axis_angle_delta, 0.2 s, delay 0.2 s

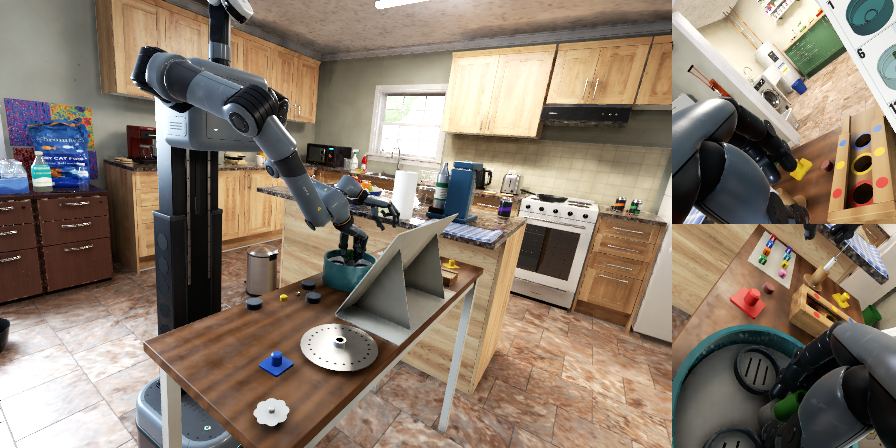R 463 198 84, 1 2 -100, 28 96 2, 16, tips 16 30 123, 25 63 124, 6 62 124, -13 42 57. L 474 457 157, 37 21 -90, -85 -32 -42, 29, tips 17 -24 124, 26 -70 125, 6 -69 124, -13 -40 66. Camera 955 -721 451, -51 83 -24, 84 54 9

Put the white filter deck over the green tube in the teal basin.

right position: 0.0 0.0 -0.1; rotation: -0.73 0.65 0.21 0.2; gripper: 1.5; thumb: 0.0 0.0 0.0; index: 0.0 0.0 0.0; middle: 0.0 0.0 0.0; ring: 0.0 0.0 0.0
left position: 0.1 0.1 -0.1; rotation: -0.51 0.84 0.16 0.1; gripper: 3.0; thumb: 0.0 0.0 0.0; index: 0.1 0.0 0.0; middle: 0.0 0.0 0.0; ring: 0.0 0.0 0.0
